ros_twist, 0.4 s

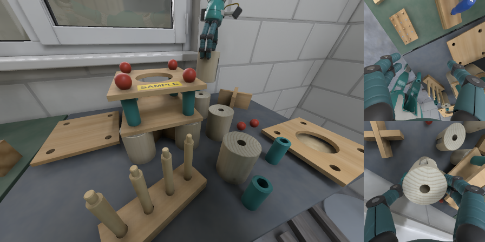R 457 -504 250, -4 12 -99, -31 94 13, 73, tips 0 -46 145, 12 44 146, -12 45 147. L 512 181 296, 1 0 -100, 58 -81 1, 96, tips 0 57 146, 12 -56 147, -12 -55 147. Base. Head -46 34. Camera 170 -64 302, 58 -59 -57, -72 -70 0

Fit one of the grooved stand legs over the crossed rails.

right_twist: {linear: {x: 0.000, y: -0.002, z: -0.056}, angular: {x: 0.00, y: 0.00, z: 0.00}}
right_gripper: {position: 0.058}
right_thumb: {thumb_x: 0.000, thumb_y: 0.000, thumb_z: 0.000}
right_index: {index_x: 0.000, index_y: 0.000, index_z: 0.000}
right_middle: {middle_x: 0.000, middle_y: 0.000, middle_z: 0.000}
left_twist: {linear: {x: 0.000, y: 0.000, z: 0.000}, angular: {x: 0.00, y: 0.00, z: 0.00}}
left_gripper: {position: 0.096}
left_thumb: {thumb_x: 0.000, thumb_y: 0.000, thumb_z: 0.000}
left_index: {index_x: 0.000, index_y: 0.000, index_z: 0.000}
left_middle: {middle_x: 0.000, middle_y: 0.000, middle_z: 0.000}
cmd_vel: {linear: {x: 0.000, y: 0.000}, angular: {z: 0.000}}
head: {pan: 0.00, tilt: 0.00}
